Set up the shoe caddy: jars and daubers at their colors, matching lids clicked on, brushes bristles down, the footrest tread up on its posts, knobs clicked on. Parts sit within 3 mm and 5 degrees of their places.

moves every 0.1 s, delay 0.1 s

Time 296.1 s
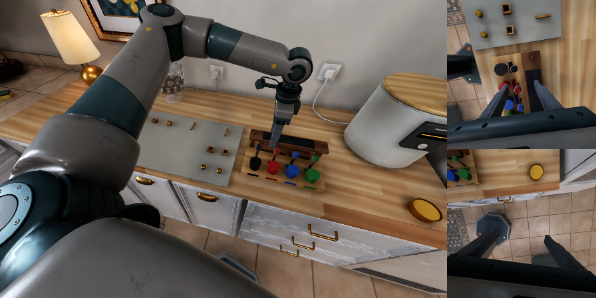C550 R630573245499600500586500449128e650527165 L541614355501600501527499596070e458531369 E530550

L429512478
L430516478
L431520478
L433524478
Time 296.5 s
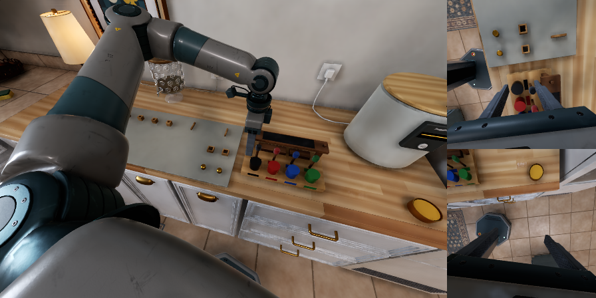C550 R630573245499600500586500449128e650527165 L522617349501600501527499596070e443532369 E530550

L435528479
L441531481e453520492
L449533484
L463531488
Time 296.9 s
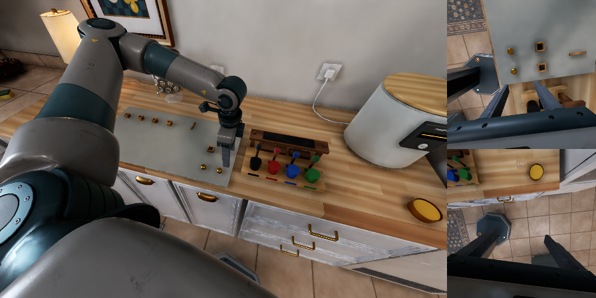C550 R630572245499600500586500449128e650527165 L502626343501600500527500596070e425538367 E530550

L477526492
L488519495
L495510498
hold
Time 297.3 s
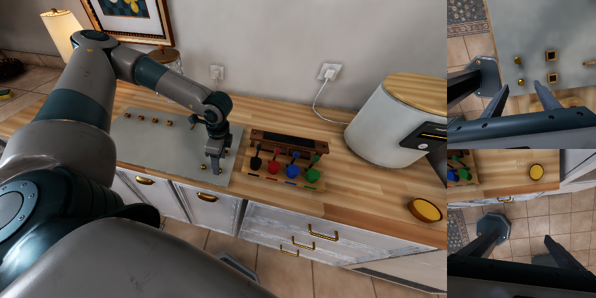C550 R631572245500600500586500449128e650527165 L495634341500600500527500596070e417543366 E530550

hold
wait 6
L500500499
hold
hold
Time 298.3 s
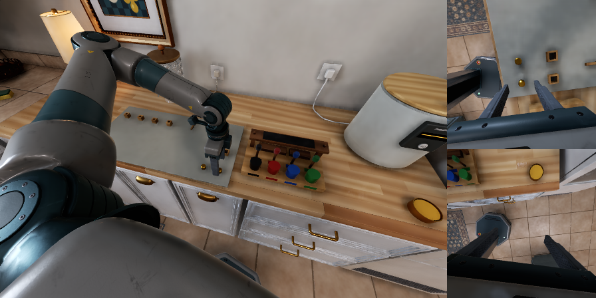C550 R630572245500600500586500449128e650527165 L495635341500600500527500596070e417544366 E530550

hold
hold
L500504500500500500470
L500510499
